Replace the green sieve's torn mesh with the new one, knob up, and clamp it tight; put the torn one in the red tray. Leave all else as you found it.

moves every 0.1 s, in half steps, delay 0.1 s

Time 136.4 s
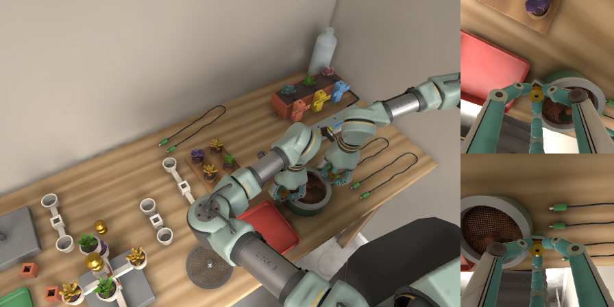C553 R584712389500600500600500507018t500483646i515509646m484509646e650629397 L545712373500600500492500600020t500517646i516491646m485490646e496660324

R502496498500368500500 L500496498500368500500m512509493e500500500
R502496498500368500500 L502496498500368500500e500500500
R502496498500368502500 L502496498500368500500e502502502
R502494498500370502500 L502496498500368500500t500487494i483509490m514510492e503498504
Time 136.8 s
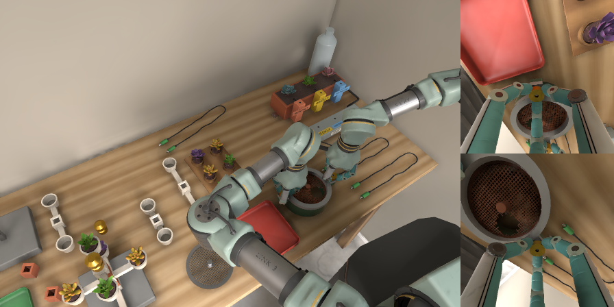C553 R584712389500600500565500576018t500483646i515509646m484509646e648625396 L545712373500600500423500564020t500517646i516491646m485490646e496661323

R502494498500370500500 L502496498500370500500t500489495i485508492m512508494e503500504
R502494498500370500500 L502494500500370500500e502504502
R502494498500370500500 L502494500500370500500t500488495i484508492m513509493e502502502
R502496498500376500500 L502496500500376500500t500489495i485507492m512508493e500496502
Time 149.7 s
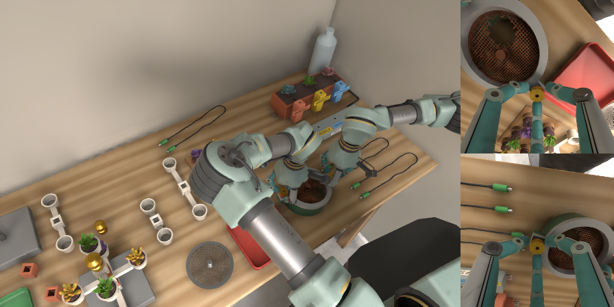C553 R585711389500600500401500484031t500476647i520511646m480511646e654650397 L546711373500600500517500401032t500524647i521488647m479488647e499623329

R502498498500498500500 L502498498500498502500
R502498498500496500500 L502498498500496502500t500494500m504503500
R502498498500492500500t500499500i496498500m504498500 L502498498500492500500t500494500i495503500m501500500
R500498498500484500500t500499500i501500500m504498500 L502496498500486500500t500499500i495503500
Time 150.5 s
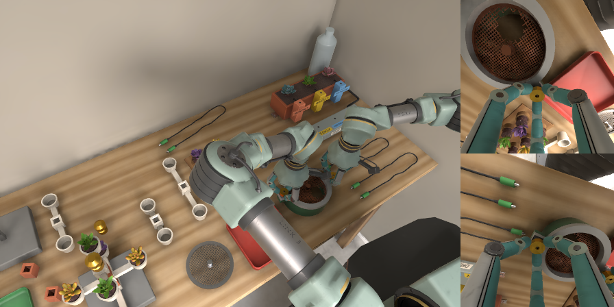C553 R584711389500600500406500465021t500481646i517510646m485508646e654648397 L546711373500600500536500407021t500517647i515491647m483490647e499623329

R499496496500384500500t500507498i492494496m508498496 L502496498502386500500m512508494
R499496494500372500500t500508497i491492495m510498495 L502496498502372500500
R499496494500366500500i490492495m512497495 L502496500502368500500
R501496494500366500500m511498495 L502496500500366500500
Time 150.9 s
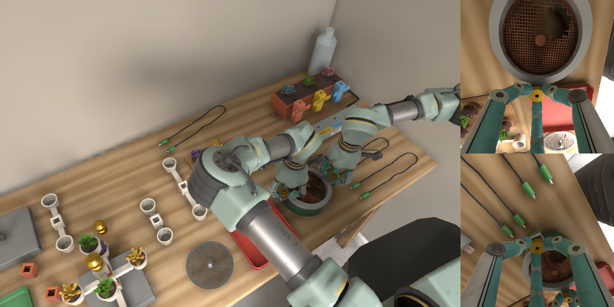C553 R584711388500600500450500414020t500482646i516510646m485507646e653643397 L546711373500600500587500450020t500517646i515491647m483490647e498626329

R501496494500364500500t500509496i489492494m512497495 L502496500500366500500t500490495i487506493m513510493e496534501
R501496496500366500500t500510495i487491493m513497494 L502496500500366500500t500489495i485507492m515511492
R501496496500364500500t500508496i490492494m511498495 L502496500502366500500t500488494i483508491m517511491
R503496495500366500500t500509496i488491494m512497495 L502496500502366500500
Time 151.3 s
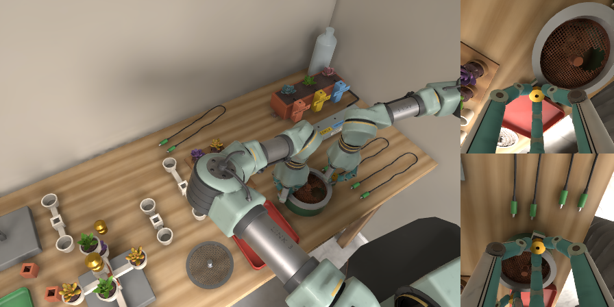C553 R584711388500600500528500404019t500482646i516510646m486507646e652637398 L546711374500600500596500528020t500516646i515491647m483490647e496631328

R503496495500364500500t500508497i489491494m510498495 L502496500502366500500
R504496497500366500500t500509496i487491493m511497494 L502496500500366500500i483509490
R504496497500364500500t500507497i489491494m510497496 L500496500500368500500
R504496497500366500500t500508496i488491493m511497495 L500496500500368500500
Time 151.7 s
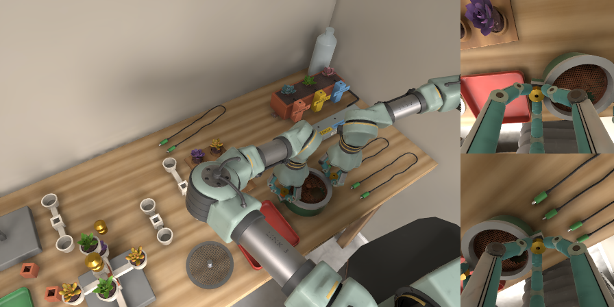C553 R585711388500600500589500455019t500483646i517510646m486508645e651632397 L546711374500600500546500589020t500516646i515491647m484490646e495636327

R504496497500364500500t500507497i489491494m510497496 L500496500500366500500
R504496499500366500500t500509496i487490493m512496494 L502496498500366502500t500492496i488505493m511508494
R504496499500364500500t500510496i485489492m513495494 L502496498500366502500i487506493m512509494
R502496500500366500500t500511495i484488491m515495492 L502496498500366502500t500490496i485507492m513510493
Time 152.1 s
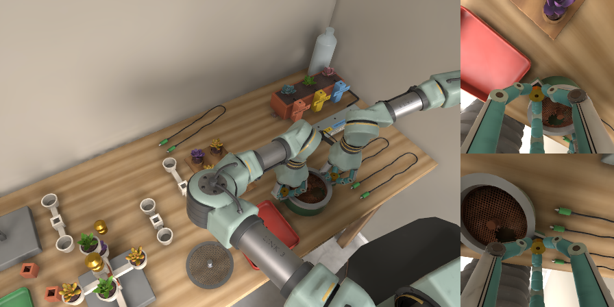C553 R585711388500600501594500534019t500483646i516510646m486508646e650627397 L545711374500600500468500595020t500517646i516491646m484490646e495642327

R502496500500364500500t500507497i489491494m510498495 L500496498502366500500t500488495i483508491m515511492
R502496502500366500500i488491494m511497495 L499496496502366500500t500490495i484506492m513510493
R502496502500364500500i489491494m510498496 L499496496502368500500t500488494i483507491m514510492
R502496502500366498500 L501496496500366500500t500492496i487505494m510508494
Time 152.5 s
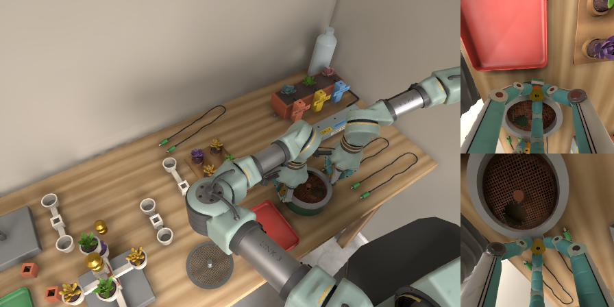C553 R585711388500600500540500592019t500483646i516510646m486508646e649623396 L545711374500600500410500543020t500517646i515491646m484491646e494648326

R500496500500364498500t500508496i488490493m511497495 L501496496500366500500m511508494
R500496500500366500500t500509496i486489492m513496494 L501496496500366500500
R500496500500372500500t500507497i489491494m511498496 L501496496500374500500t500490496i485506493m513509493
R500496498500410500500t500508496i487490492m512497494 L502496498500412500500t500491496i487505494m511508494
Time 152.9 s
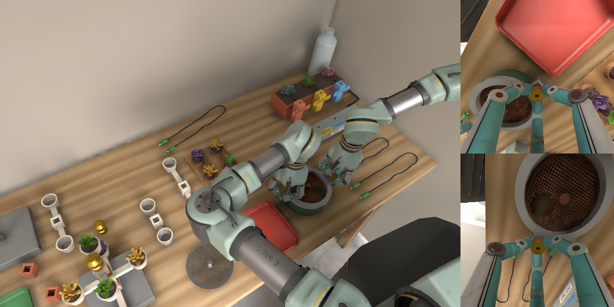C553 R585711389500600500461500592019t500483646i516510646m486508646e647619395 L545711374500600500406500465020t500517646i515491646m483491647e495654325

Rt500507497i489491494m510498496 L502496498500454500500
R502496498500486500500
Rm511498495
R502496498
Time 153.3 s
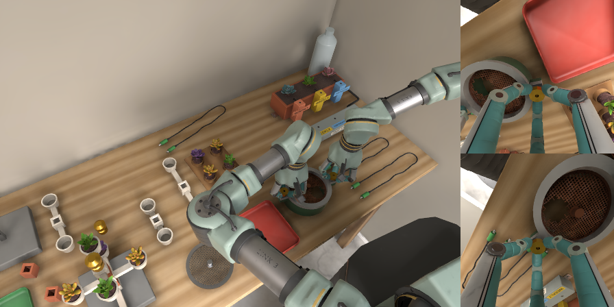C553 R585711389500600500436500577019t500482646i516510646m486508646e647618395 L545711374500600500421500439020t500517646i515491646m483491647e495658324

Rt500506498i491493496m508499497 L502496498500502500500t500494497i490504496m509506496
R502496498500506500500t500502499i497498499m503499499 L502496498500506500500t500498499i497501499m503502499
R500496498500516500500t500499500i501500500m499500500 L502496498500516500500t500501500i501500500m499500500
R499498496500538500500t500498500i502501500m498501500 L502496498500538500500t500502500i502499500m498499500
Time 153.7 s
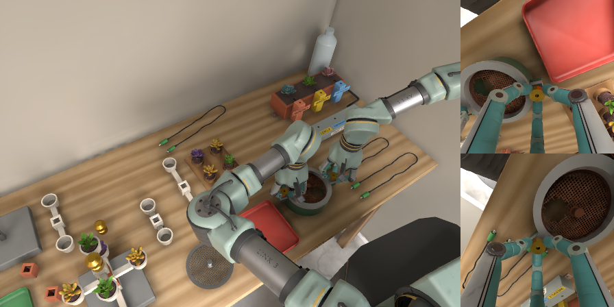C553 R585711389500600500437500578021t500482646i517510647m485508646e647618395 L545711374500600500420500440021t500518647i516491647m483490647e495657324

R499498496500562500500t500497500i503502500m497502500 L502496500500562500500t500503500i503498500m497498500
R499498496500590500500t500497500 L502498500500590500500t500504500i503498500m497498500
R500498498500610500500i501501500m498501500 L502498500500608500500m498499500e499476506
R500498498500622500500t500499500 L502498498500620500500i502499500
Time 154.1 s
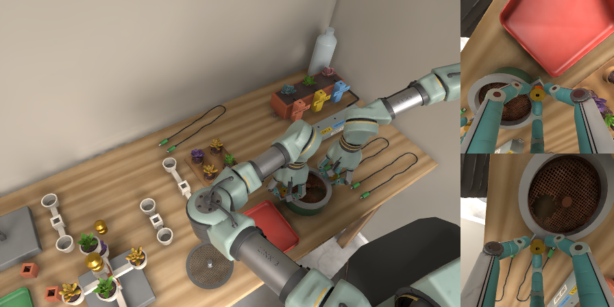C553 R585711388500600500472500596028t500478646i520512647m482510647e647619395 L545711374500600500403500476029t500522647i519489647m479489647e495654325

R500498498500628500500 L502498498500626500500t500501500
R502498498502628500500 L500496498500628500500t500501500
R502498498502628500500m498501500 L500496498500626500500
R502498498500628500500t500499500 L500496498500626500500
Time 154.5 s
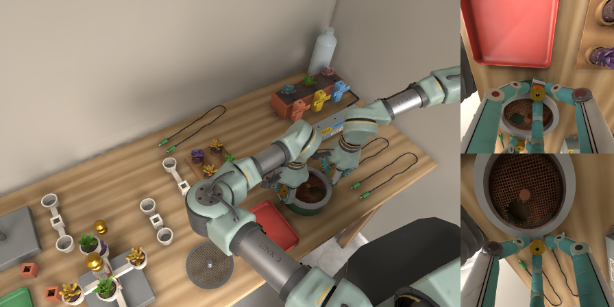C553 R585711388500600500546500589028t500478646i520512647m481511647e648623396 L545711374500600500413500549031t500523647i520488647m479489647e494649326

R502498498500628502500i501500500e505518503 L502498498500626500500
R502498498500628502500 L502498498500626500500
R502496500502628500500 L502498498500626500500
R502496498500628500500 L502496498500626500500
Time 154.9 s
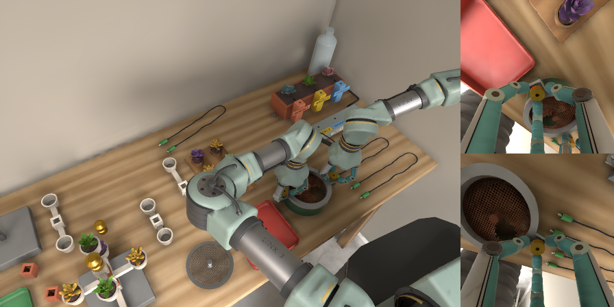C553 R585711388500600500595500532031t500477646i521512647m480512647e649625396 L545711374500600500471500596031t500524647i520488647m479489647e494643326

R502498498500628500500 L502496498500628500500
R502498498500628500500 L502498498500626500500
R502498498500628500500 L502498498500626500500
R502498498500628500500 L502498498500626500500
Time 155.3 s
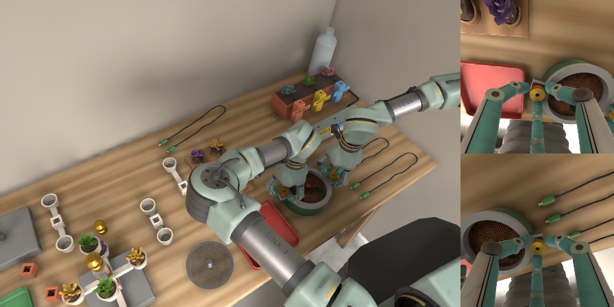C553 R585711388500600500590500456031t500477646i521512647m480512647e651629397 L545711374500600500545500589031t500524647i520488647m479489647e495637327

R500498498500628500500 L502496498500628500500
R502498498500628500500 L502496500500628500500
R500498498500628500500 L502496498500626500500
R502498498502628500500 L500498498500626500500
